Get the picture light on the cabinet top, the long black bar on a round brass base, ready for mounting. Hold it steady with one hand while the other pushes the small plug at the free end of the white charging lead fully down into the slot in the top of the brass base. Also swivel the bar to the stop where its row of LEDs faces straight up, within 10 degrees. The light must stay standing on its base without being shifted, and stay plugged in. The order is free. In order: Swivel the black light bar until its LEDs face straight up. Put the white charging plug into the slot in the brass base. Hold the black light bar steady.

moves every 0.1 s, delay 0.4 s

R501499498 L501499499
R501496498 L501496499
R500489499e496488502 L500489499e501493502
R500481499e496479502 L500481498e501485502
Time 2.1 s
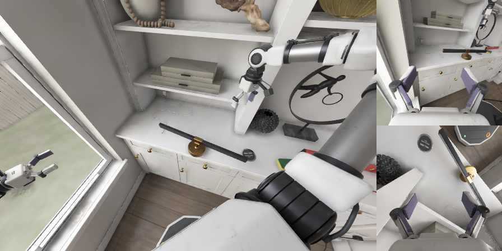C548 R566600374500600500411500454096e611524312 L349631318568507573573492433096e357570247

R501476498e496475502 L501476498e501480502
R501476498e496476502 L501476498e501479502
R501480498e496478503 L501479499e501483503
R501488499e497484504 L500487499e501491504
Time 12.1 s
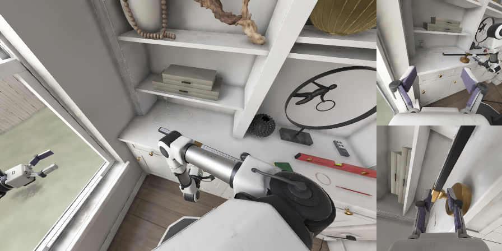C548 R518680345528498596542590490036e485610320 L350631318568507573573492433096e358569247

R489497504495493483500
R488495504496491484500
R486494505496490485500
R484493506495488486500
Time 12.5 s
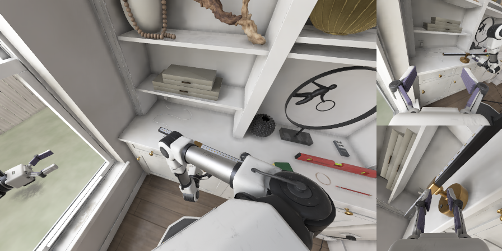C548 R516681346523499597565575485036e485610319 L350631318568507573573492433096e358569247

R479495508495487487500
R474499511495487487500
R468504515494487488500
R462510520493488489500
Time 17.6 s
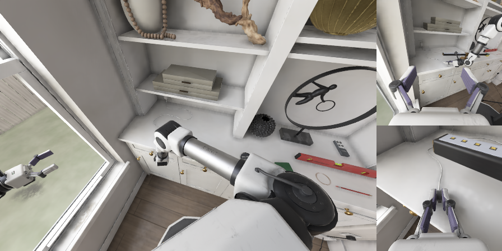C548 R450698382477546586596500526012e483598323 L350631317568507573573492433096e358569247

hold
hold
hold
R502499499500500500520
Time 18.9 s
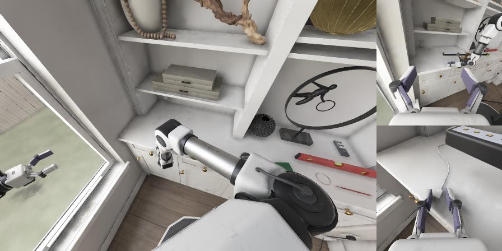C548 R449699378466547581592500539032e483596323 L350631317568507573573492433096e358569247

R492500508488506493500
R492499504488506492500
R493498501487505492500
R494498499487503493500
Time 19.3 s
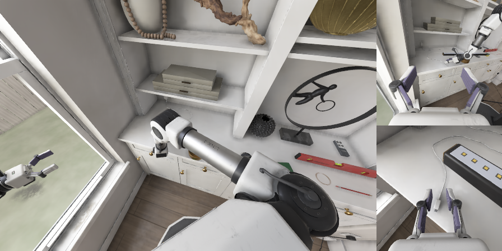C548 R448693385478563574595495532032e482585324 L350631318568507573573492433096e358569247

R496498496486501494500
R497499493485499495500
R497500491485498496500
R499500490485497497500
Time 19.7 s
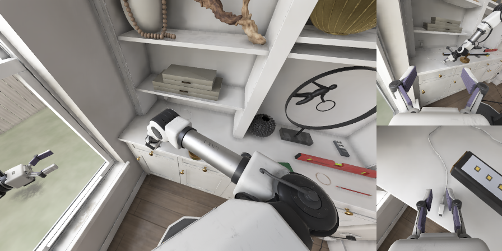C548 R444693387492577563596490525032e482585324 L350631317568507573573492433096e358569246

R503499489484496498500
R508498490484497499500
R514499490484497499500
R518500490484497499500
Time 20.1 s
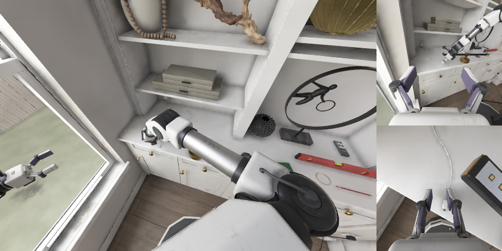C548 R441693385498589546595488528032e482586325 L350631317568507573573492433096e358569246

R519501491485497499500
R516502491488497500500
R512502493492498501500
R507500495495499501500
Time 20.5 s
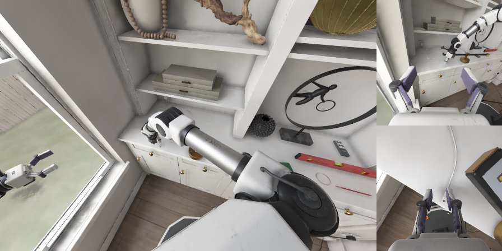C548 R443693382498597525594493534032e485585328 L350631317568507573573492433096e358569246

hold
hold
hold
R500506504501507500500
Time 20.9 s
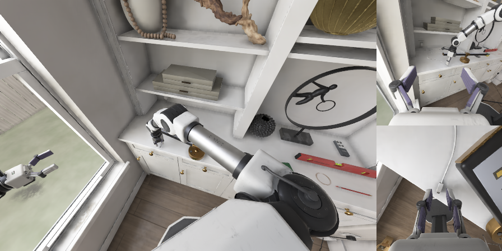C548 R448694378498600508592499539032e489585331 L350631317568507573573492433096e358569246

R497512508502513500500
R497514506501511500500
R499511503501506500500
R501507500501503501500
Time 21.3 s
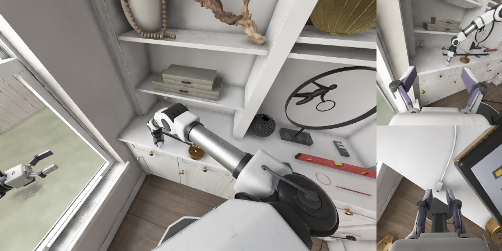C548 R449694378497600506592500539032e489585332 L350631317568507573573492433096e358569246

R502503499
R502501498
hold
hold
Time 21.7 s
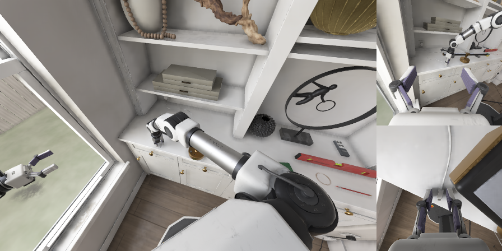C548 R447699381499600508597499526032e491596331 L350631317568507573573491433096e358569246

R502501498500500500490 L502499500500500500460
R502501498500500500490 L502499500500500500460
R502501498500500500490 L502499500500500500460
R502501498500500500478 L501498500500500500466
